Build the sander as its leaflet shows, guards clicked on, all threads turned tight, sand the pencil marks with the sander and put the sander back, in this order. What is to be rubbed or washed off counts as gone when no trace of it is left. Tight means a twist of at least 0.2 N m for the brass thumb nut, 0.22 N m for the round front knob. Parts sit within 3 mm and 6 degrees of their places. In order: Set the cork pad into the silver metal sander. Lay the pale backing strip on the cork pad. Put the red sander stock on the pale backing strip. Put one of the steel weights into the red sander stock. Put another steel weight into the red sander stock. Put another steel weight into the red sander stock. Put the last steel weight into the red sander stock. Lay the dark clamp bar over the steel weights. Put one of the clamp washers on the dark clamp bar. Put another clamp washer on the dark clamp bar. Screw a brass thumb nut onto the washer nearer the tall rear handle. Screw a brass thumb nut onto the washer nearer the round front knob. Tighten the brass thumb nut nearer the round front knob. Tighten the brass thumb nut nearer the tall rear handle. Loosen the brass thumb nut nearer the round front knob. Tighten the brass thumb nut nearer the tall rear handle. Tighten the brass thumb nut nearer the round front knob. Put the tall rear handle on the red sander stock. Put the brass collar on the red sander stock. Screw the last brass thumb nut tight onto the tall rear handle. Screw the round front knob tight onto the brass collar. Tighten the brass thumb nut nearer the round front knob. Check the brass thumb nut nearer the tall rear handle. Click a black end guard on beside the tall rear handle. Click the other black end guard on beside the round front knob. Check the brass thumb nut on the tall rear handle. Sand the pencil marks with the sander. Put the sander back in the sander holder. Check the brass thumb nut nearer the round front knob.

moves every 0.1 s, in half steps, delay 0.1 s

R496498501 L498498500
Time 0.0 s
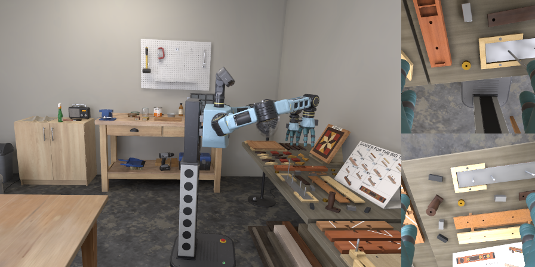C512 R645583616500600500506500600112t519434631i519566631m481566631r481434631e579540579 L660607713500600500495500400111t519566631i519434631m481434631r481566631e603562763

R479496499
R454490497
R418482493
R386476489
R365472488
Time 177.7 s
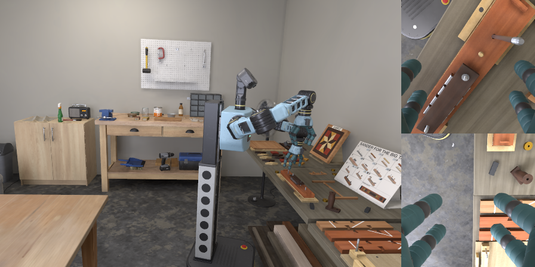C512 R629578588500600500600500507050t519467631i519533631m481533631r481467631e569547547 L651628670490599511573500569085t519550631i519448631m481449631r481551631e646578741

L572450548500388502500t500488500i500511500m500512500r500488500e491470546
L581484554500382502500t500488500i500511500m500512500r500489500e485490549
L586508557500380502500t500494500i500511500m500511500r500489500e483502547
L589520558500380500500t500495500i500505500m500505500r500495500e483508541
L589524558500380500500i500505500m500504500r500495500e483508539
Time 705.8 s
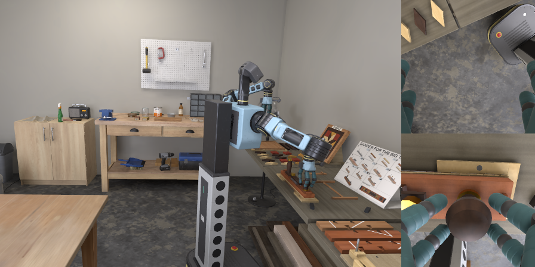C512 R655644620500600500533500405040t518472631i519528631m481528631r481472631e633575548 L619568740500600500466500406111t518566631i519434631m481434631r481566631e557542774

R498498499500342500500
R498500499500342500500
R498500500500342500500
R500500500500342500500
R498500500500342500500
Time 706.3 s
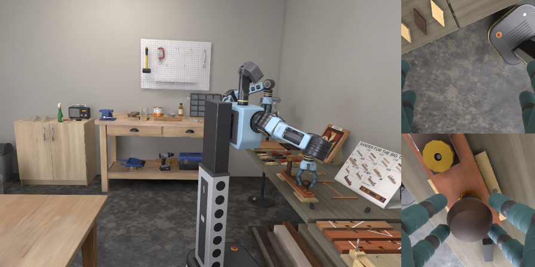C512 R655644620501600500599499485040t518472631i519528631m481528631r481472631e633574548 L619568740500600500466500406111t518566631i519434631m481434631r481566631e557542774

R498498499500342500500
R498498499498342500500e507488502
R498498499498350500500
R500500500498390500500
R500500500500436502500
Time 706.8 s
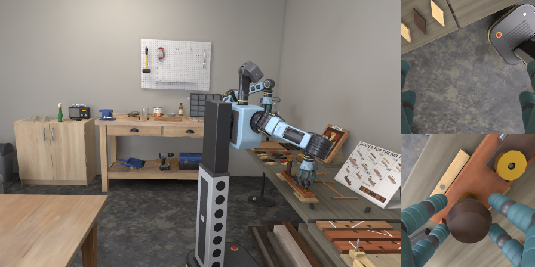C512 R655644620501600500561500579040t518472631i519528631m481528631r481472631e634572548 L619568740500600500466500406111t518566631i519434631m481434631r481566631e557542774

hold
R498498500500492500500
R498498499
hold
hold
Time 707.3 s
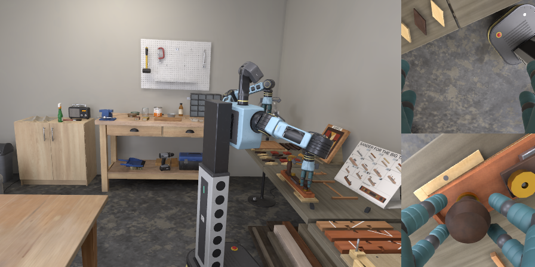C512 R655644620500600500545500589040t518472631i519528631m481528631r481472631e634572548 L619568740500600500466500406111t518566631i519434631m481434631r481566631e557542774

R498500500500514500500t500510500i500495500m500494500r500510500
R498500500500530500500
R498500500500558500500t500505500i500495500r500505500
R498500499500580500500t500503500i500495500m500494500r500501500
R498498500500596500500t501500500i500495500m500494500r500499500
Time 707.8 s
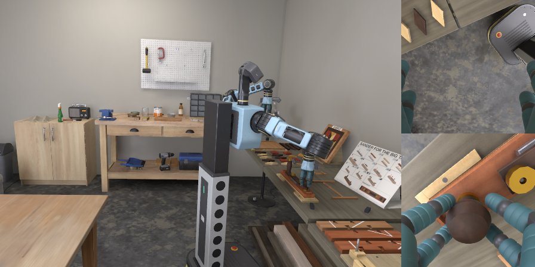C512 R655644620500600500561500579027t518480631i519523631m481523631r481479631e634573548 L619568739500600500466500406111t518566631i519434631m481434631r481566631e557542774

R498498500500604500500t500501500i500499500m500498500r500502500
R498498500500608500500t500507498i500491497m500489496r500512497
R498498499501608498500t500513495i500483493m500480492r500521492
R498498499501608498500t500516493i500477490m500474488r500525489
R498498499500608498500t500513494i500479491m500475489
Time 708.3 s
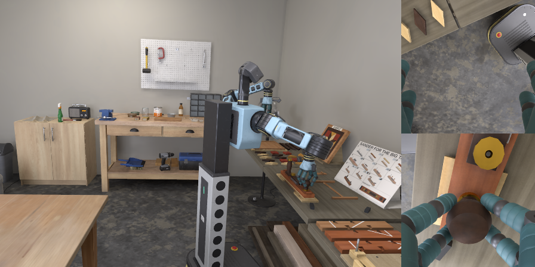C512 R655644620500600500598500520019t519484630i519519630m481521631r481480631e634574548 L619568740500600500466500406111t518566631i519434631m481434631r481566631e557542774

R498496499500608500500t499511496r500523490
R497496497500608500500
R497496497502608500500m500476490
R497496497502608500500
R497496497500608500500
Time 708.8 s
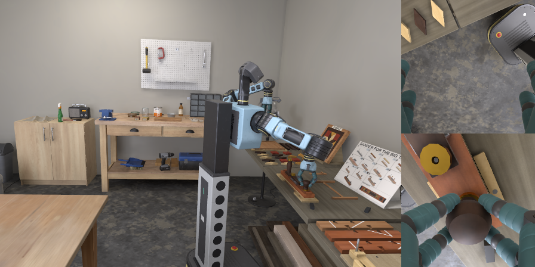C512 R655644620500600500586500448017t519485629i519518630m481521631r481481631e633575548 L619568740500600500466500406111t518566631i519434631m481434631r481566631e557542774

R495496497500608500500
R495496497500608498500t499510496i500482492m500477490
R495496497500608498500i500482493r500522491
R495496497500610498500e502496501
R496496499500610500500
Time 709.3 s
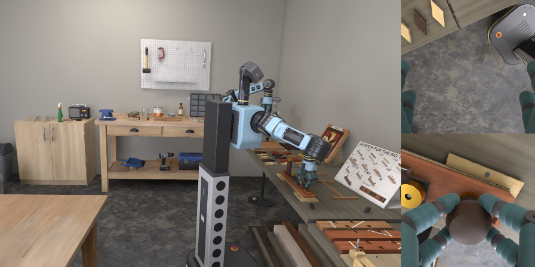C512 R656644620500600500529500404017t519485630i519518630m481521631r481481631e633575548 L619568740500600500466500406111t518566631i519434631m481434631r481566631e557542774

R496496499500610500500
R496496499500604500500
R498498500500500500500
R498498500
hold
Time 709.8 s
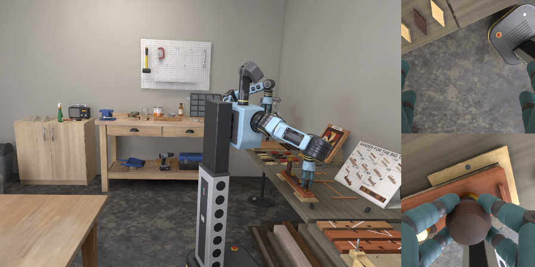C512 R656644620500600500479500402016t519485629i519517630m481520631r481480631e633575548 L619568739500600500466500406111t518566631i519434631m481434631r481566631e557542774

Rm500479491r500522491
hold
Rm500479492
R496498499500502498500t499508497i500484493m500480492r500520492
R496498499500508498500i500485493m500481492
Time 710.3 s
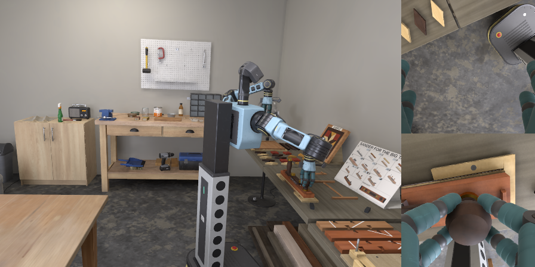C512 R656644620500600500490500400015t520486629i519517630m481520631r481480631e633575548 L619568739500600500466500406111t518566631i519434631m481434631r481566631e557542774

R498498499500514500500t499507497i500485494m500481493r500519493
R498498500500518500500i500486494m500482493
R498498500500516500500
Ri500486494m500481493
Rt499509497i500484494m500479492r500520492
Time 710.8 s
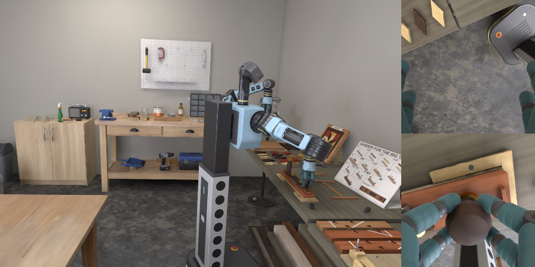C512 R656644620500600500481500402015t520485629i519517630m481521631r481481631e633575548 L619568739500600500466500406111t518566631i519434631m481434631r481566631e557542774

Rt499509496i500484493m500478491r500521491
Rt499510496
hold
R496496501500504498500i500483493
R496496501500514498500
R496498501500522498500
R496498501500520500500
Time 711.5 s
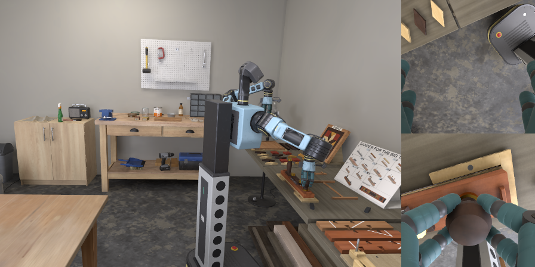C512 R656644620500600500477500403014t519485629i519516630m481521631r481481630e633575548 L619568739500600500466500406111t518566631i519434631m481434631r481566631e557542774

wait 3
Rt499509496i500485493r500520492
Rt500504498i500492497m500489497r500510497
Rt500499500i500501500m500501500r500499500
Rt500498500i500502500m500502500r500498500
Rt500496500i500504500m500504500r500496500
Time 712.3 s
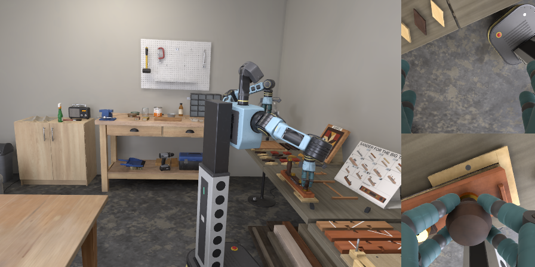C512 R656644620500600500472500404017t519484629i519517630m481524631r481479631e633575548 L619568739500600500466500406111t518566631i519434631m481434631r481566631e557542774

Rt500486501i500513501m500511500r500489500
Rt499479501i500519500m500516499r500483499
R498498499t499485501i500520500m500510500r500488500
Ri500509500m500504500r500494500
Ri500502500
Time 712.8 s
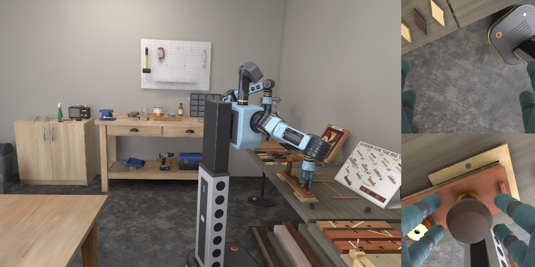C512 R655644620500600500471500404056t519465630i519537630m481536631r481465631e633575548 L619568740500600500466500406111t518566631i519434631m481434631r481566631e557542774

hold
hold
R498496500t500501500m500499500r500501500
R498486500t500503500i500496500m500496500r500504500
R498472500t500508500i500488499m500488499r500512499
R498452499t500503500i500495500m500495499r500505500
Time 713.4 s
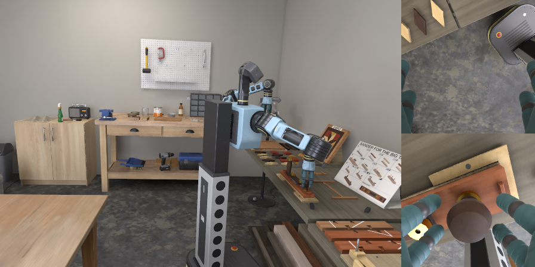C512 R655643620500600500471500404048t518468630i519533630m481532631r481468631e633575548 L619568740500600500466500406111t518566631i519434631m481434631r481566631e557542774

R497436503500504500500t500499500i500500501m500501500r500499500
R497436521500520500500i500504501
R493448545500540500500t500497501
R483466582500566500500
R475486605500584500500
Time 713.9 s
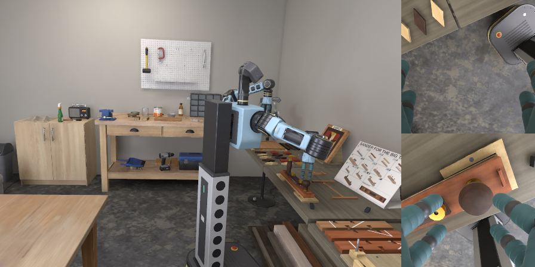C512 R655632626500600500455500411049t518467631i519532631m481533631r481468631e636575552 L619568739500600500466500406111t518566631i519434631m481434631r481566631e557542774

R473508597500576500500
R475526574500556498500
R481526542
R490516517500514500500
R495506503
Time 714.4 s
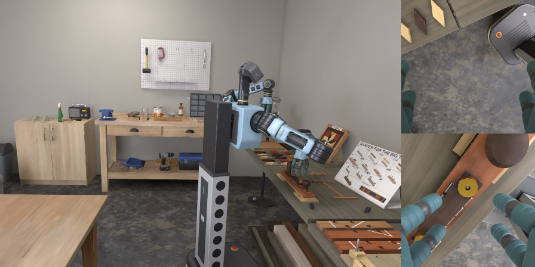C512 R651635640501600499426500433050t518466631i519533631m481533631r481467631e643583564 L619568740500600500466500406111t518566631i519434631m481434631r481566631e557542774

hold
hold
hold
R500516498t500505500i500495500m500495500r500505500
R500534498
R500546498t500505500i500495500m500495500
